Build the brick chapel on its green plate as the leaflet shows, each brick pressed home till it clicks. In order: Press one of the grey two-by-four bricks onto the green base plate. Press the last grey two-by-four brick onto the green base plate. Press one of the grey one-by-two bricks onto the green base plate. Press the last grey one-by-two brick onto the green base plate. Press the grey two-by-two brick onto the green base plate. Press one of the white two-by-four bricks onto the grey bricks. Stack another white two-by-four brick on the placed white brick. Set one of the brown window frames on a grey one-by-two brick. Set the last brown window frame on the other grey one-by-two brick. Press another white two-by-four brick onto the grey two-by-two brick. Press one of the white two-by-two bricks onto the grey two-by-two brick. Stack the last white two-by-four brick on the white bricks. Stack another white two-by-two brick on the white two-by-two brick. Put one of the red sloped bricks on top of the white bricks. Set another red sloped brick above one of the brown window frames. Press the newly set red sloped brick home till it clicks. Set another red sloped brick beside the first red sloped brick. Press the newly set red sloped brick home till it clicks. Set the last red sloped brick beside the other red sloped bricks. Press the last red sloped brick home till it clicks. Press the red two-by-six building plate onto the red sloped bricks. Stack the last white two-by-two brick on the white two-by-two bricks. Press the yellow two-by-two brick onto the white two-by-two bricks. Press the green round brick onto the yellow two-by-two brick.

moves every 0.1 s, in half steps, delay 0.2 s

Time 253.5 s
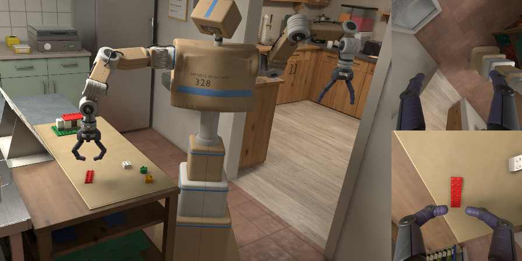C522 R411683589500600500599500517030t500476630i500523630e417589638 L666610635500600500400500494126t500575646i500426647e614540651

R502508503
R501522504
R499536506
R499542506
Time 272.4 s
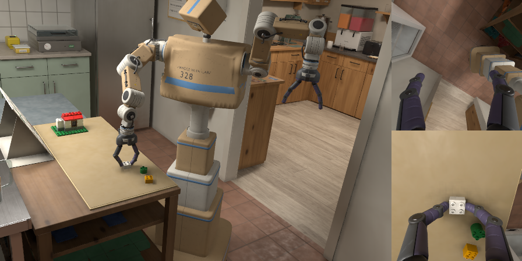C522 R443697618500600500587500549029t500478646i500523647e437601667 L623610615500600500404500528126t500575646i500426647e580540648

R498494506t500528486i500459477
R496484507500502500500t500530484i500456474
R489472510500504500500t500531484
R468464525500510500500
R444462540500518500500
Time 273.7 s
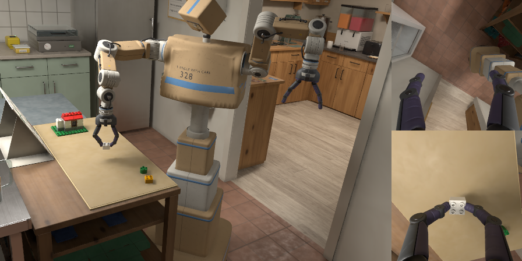C522 R415684635500600499599500512024t500480645i500522645e405589683 L623610615500600500404500528126t500575646i500426647e580540648

R428476549503538499500
R431476546500538500500
R432474547500538500500
R430474548502538501500
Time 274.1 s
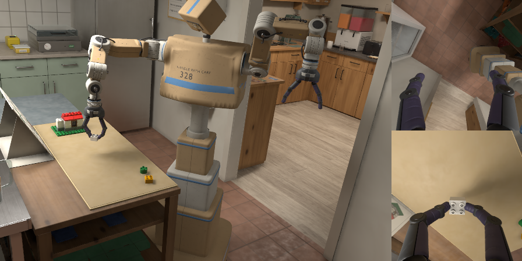C522 R400679645500600500599500485024t500480645i500522645e396587695 L623610615500600500404500528126t500575646i500426647e580540648

R428474549502538501500
R426474550500538500500
R422472552500540500500e485490535
R421472554502538501500e490490527
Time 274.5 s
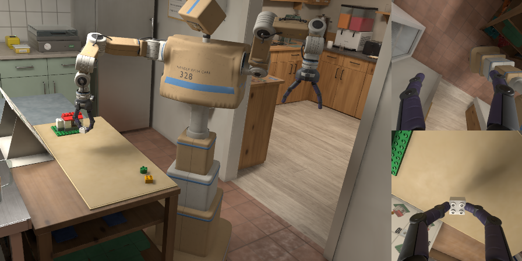C522 R385674654500600500591500459024t500480645i500522645e390586705 L623610615500600500404500528126t500575646i500426647e580540648

R417470556501536503500e492490523
R417472556502534501500
R425476552499528502500
R437486543499520502500
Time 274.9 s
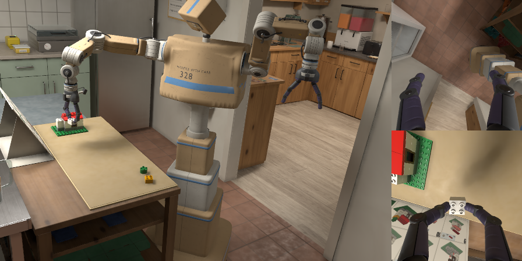C522 R368669665500600500577500436024t500480645i500522645e387584713 L623610615500600500404500528126t500575646i500426647e580540648

R456498532501514503500
R474506519502508501500
R489504510
hold
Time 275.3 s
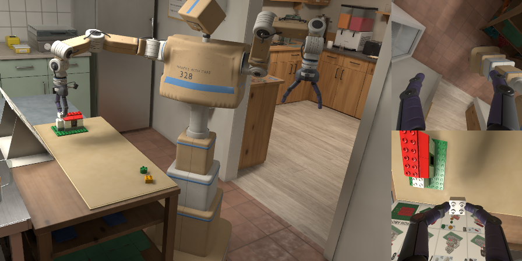C522 R355667674500600499566499424024t500480645i500522645e386584716 L623610615500600500404500528126t500575646i500426647e580540648

R503496502501500503500
hold
hold
hold
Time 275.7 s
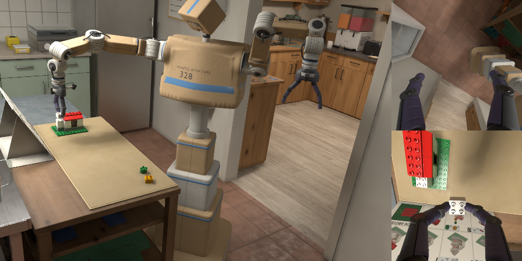C522 R353668675500600500564500424024t500480645i500522645e386585715 L623610615500600500404500528126t500575646i500426647e580540648

hold
R506496502
R510496499
hold
hold
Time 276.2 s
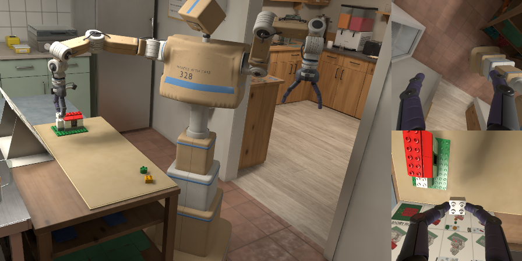C522 R353668675500600500564500424024t500480645i500522645e386585715 L623610615500600500404500528126t500575646i500426647e580540648

R504496500
B498496496
B492488485
B486479474
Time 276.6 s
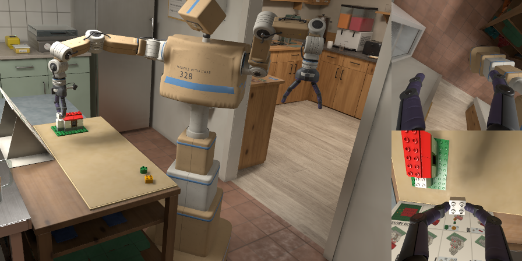C522 R354668674500600500564500424024t500480645i500522645e386585715 L623610615500600500404500528126t500575646i500426647e580540648

B483475469
B486478473
B492487484
R508494493500500500500
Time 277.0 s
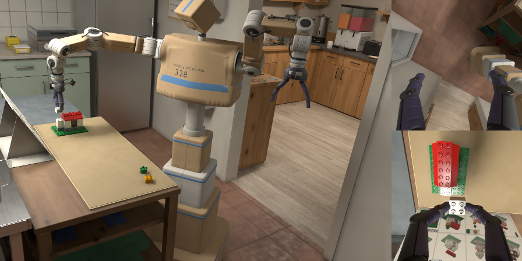C522 R344668695500600500559500419024t500480645i500522645e380585730 L608609617500600500406500535126t500575646i500426647e570540651

hold
hold
hold
hold
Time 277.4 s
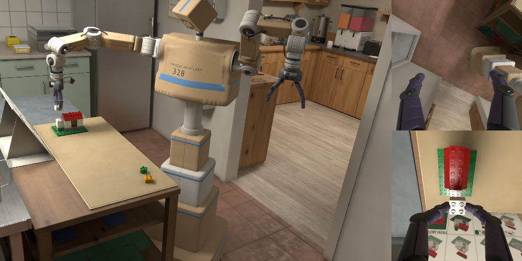C522 R343667698500600500557500418024t500480645i500522645e378584736 L606611615500600501407500537126t500575646i500426647e567541652

hold
hold
hold
R506496501
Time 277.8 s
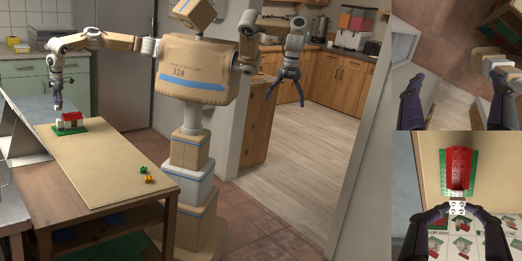C522 R342668699500600500557500418024t500480645i500522645e378585737 L605610617500600500407500537126t500575646i500426647e565540653

hold
R503502504
R503510506
R505516507
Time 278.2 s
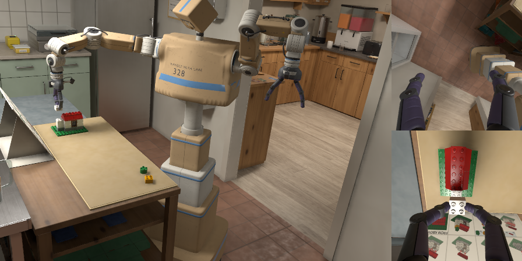C522 R342668699500600500557500418024t500480645i500522645e378585737 L605610616500600500407500537126t500575646i500426647e565540653

R506520505
R504516502
R504506502
R504498502
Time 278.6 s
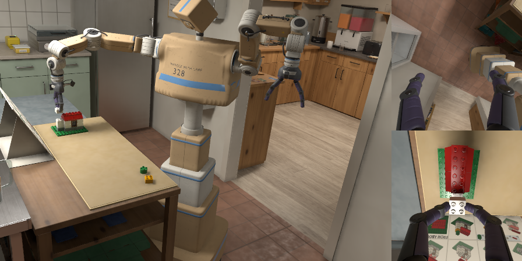C522 R342672700500600500557500418024t500480645i500522645e378586738 L605610617500600500407500537126t500575646i500426647e565540653

hold
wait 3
R503496504
hold
hold
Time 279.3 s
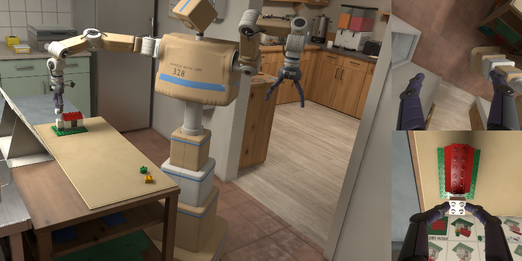C522 R342673700500600500557500418024t500480645i500522645e378587738 L605610616500600500407500537126t500575646i500426647e565540653

hold
R502506501
R502518501
R504526502
R504526502
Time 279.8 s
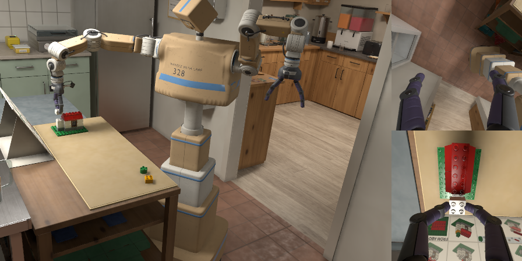C522 R342674700500600500557500418024t500480645i500522645e378587737 L605610617500600500407500537126t500575646i500426647e565540653

R505522503
R507516504
R507510504
hold
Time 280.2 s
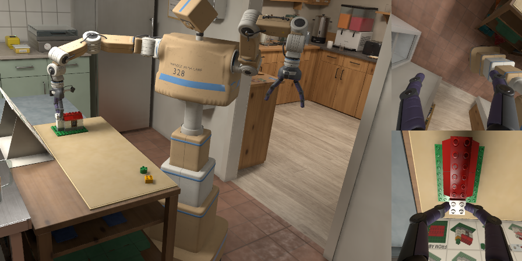C522 R342680700500600500557500418024t500480645i500522645e378590737 L605610616500600500407500537126t500575646i500426647e565540653

R504498502
hold
hold
R502496501500502500500
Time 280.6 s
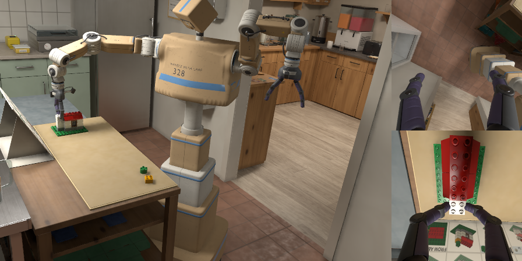C522 R343681700500600500557500418024t500480645i500522645e377591737 L605610616500600500407500537126t500575646i500426647e565540653

R503496499
hold
R503498499
R502502501
R504506502
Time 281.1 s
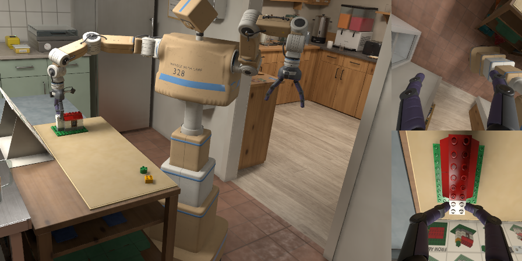C522 R343681700500600500557500417024t500480645i500522645e378591737 L605610616500600500407500537126t500575646i500426647e565540653

R503508504
R503510504
R503514504
R502516505
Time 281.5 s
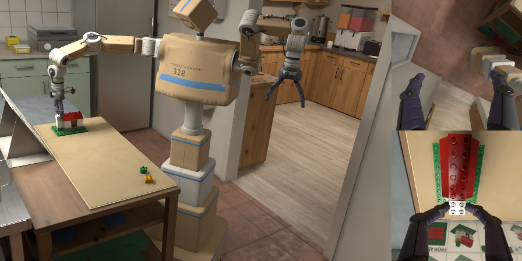C522 R343681700500600500557500418024t500481645i500522645e378591736 L605610617500600500407500537126t500575646i500426647e565540653

R502516505
hold
hold
R503506504
R504498502
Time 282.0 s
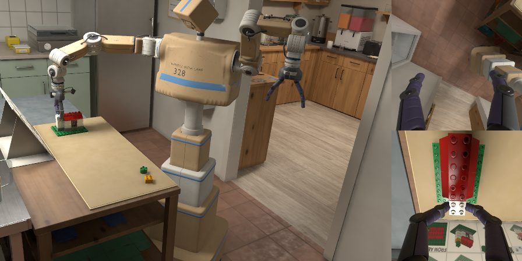C522 R343681700500600500556500417024t500481645i500521645e378592736 L606610616500600500407500537126t500575646i500426647e565540652

R504498502
R503498504
hold
hold
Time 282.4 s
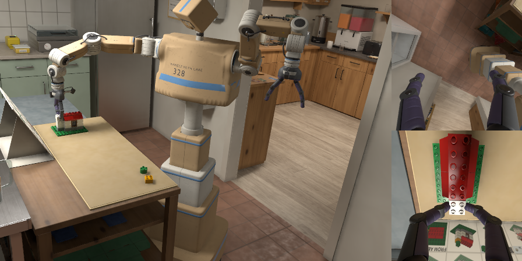C522 R343681700500600500557500418024t500481645i500521645e378591736 L605610616500600500407500537126t500575646i500426647e565540653

R503496504
hold
hold
R504498502
R502498501
